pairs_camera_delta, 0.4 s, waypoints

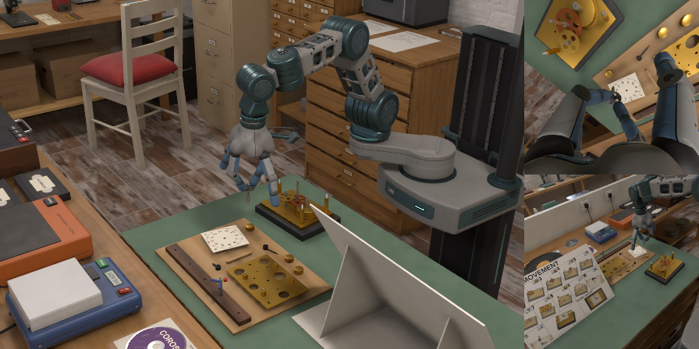R -33 18 1562, -7 85 53, -76 30 -58, 13, tips 0 -15 157, 97 0 156, 0 17 158, -97 0 156. Base. Camera 1725, -1 -88 -47

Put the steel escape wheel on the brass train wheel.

position x=+63 y=-47 z=+55 rotation rx=+1.9 ry=+27.5 rz=+15.0 grip=-13 thumb thumb_x=+0 thumb_y=+10 thumb_z=-5 index index_x=+0 index_y=+0 index_z=+0 middle middle_x=+0 middle_y=-17 middle_z=-10 ring ring_x=+0 ring_y=+0 ring_z=+0
